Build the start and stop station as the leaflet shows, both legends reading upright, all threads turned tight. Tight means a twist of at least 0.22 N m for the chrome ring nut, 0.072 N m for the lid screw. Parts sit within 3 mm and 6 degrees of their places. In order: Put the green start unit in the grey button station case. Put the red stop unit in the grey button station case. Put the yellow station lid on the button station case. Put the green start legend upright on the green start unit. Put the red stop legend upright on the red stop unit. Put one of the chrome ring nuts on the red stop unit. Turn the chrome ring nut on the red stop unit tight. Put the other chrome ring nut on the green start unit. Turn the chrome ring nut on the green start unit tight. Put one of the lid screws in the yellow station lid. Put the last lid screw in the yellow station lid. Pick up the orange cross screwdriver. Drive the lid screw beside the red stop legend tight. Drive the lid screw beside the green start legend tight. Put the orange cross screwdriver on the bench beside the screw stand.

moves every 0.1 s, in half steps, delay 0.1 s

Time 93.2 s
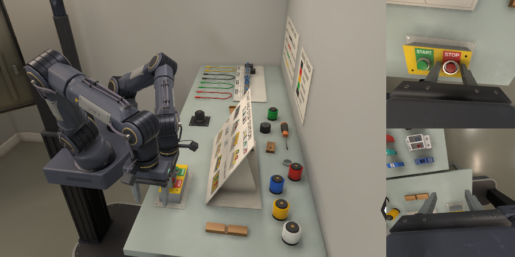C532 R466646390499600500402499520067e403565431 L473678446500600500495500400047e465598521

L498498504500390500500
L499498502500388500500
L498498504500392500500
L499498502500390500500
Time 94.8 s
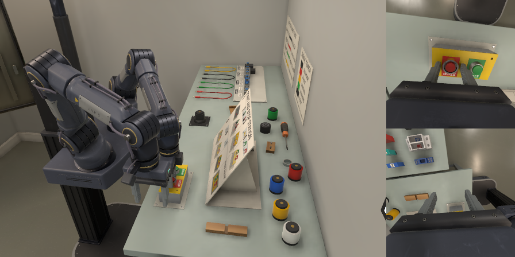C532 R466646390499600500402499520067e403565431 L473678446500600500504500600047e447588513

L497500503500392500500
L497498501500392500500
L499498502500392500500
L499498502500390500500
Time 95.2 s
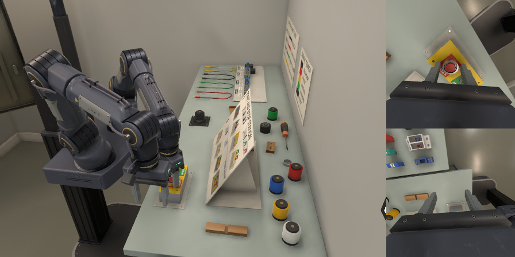C532 R466646390499600500402499520067e403565431 L473678446499600500432499573047e441588510

L498498504500392500500
L497498503500390500500
L499498502500390500500
L499498502500398500500
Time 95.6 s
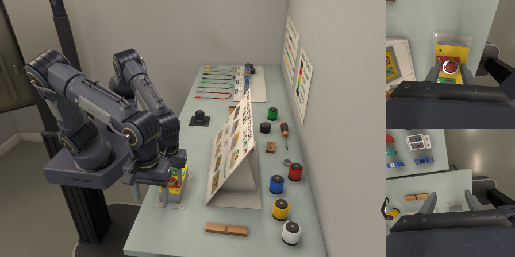C532 R466646390499600500402499520067e403565431 L473678446499600500400499504047e435588507

L499498502501434498500
hold
hold
L499498502498500499460
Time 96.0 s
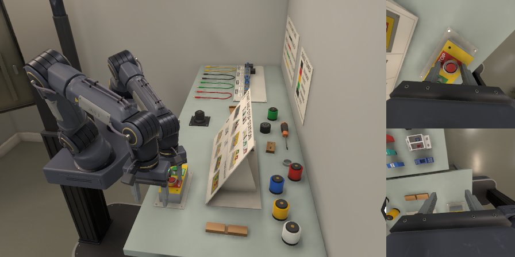C532 R466646390499600500402499520067e403565431 L473678446500600500406500466047e432589505

L499498502498500499460
L497498503500500500460
hold
hold
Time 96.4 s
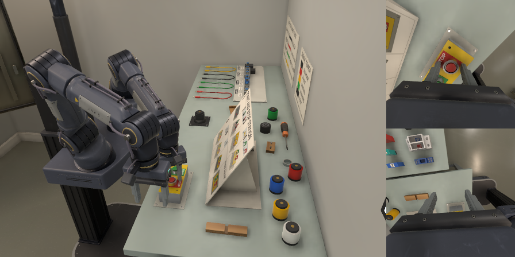C532 R466646390499600500402499520067e403565431 L473678446500600500406500466044e432588505

L499498502500502500463
hold
hold
hold
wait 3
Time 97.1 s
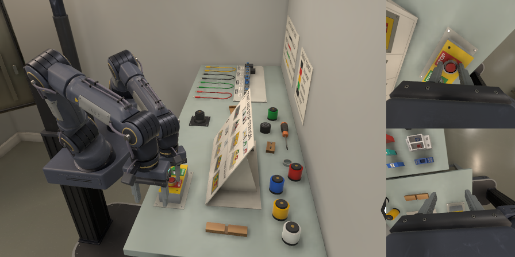C532 R466646390499600500402499520067e403565431 L473678446500600500406500466036e432589505

L499500502498544499500
L499500502498588499500
L499500502500610500500
L501500503500610500500
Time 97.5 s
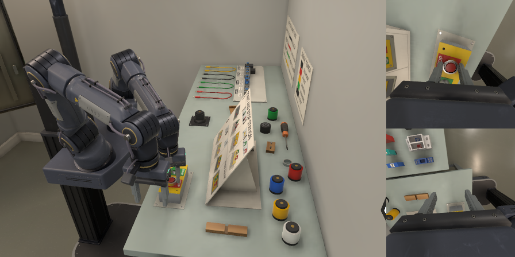C532 R466646390499600500402499520067e403565431 L473678446500600500400500505036e434588506

L501500503500612500500
L498500504500612500500
L498500504500612500500
L498500504500610500500
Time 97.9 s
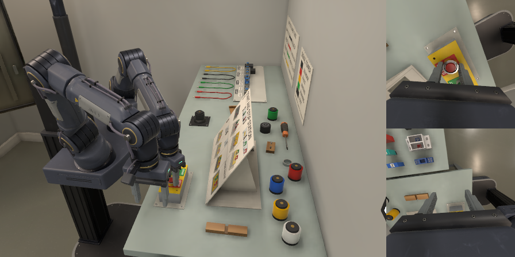C532 R466646390499600500402499520067e403565430 L473678446500600500435500576036e440588509

L498500504500612500500
L498500504500614500500
L498500504500612500500
L500500504502612501500
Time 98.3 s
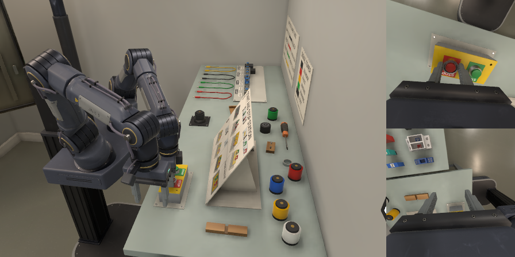C532 R466646390499600500402499520067e403565430 L473678445500600500509500600036e445588512

L500500504502612501500
L498500504500610500500
L498500504500612500500
L498500504500614500500
